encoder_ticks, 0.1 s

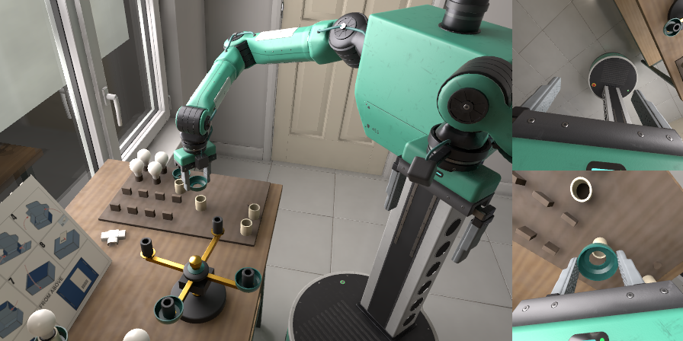R joints 40 67 -60 111 -113 81 126, 479 -387 107, 0 -1 -100, -100 -9 0, 57. L joints 101 60 -76 129 -70 105 -108, 412 252 443, 0 0 -100, 0 -100 0, 110. Torso joints 766. Base. Camera 850 454 840, -45 -66 -60, -84 54 4
2508,2811,1366,3315,764,2974,3485,57,3200,2730,1185,3517,1250,3238,824,110,766,0,0,2048

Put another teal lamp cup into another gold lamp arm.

2562,2735,1375,3280,764,3045,3500,52,3200,2731,1185,3518,1250,3238,824,110,766,0,0,2048
